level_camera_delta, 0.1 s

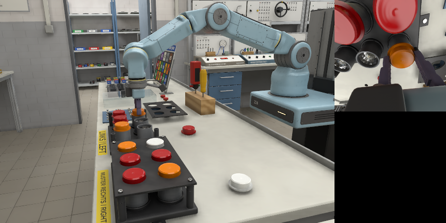R -111 253 881, -1 100 1, -24 -1 97, 43. Base. Camera 335, -1 28 96, 100 3 0

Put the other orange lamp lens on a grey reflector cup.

R500500500500500500511 B500500500
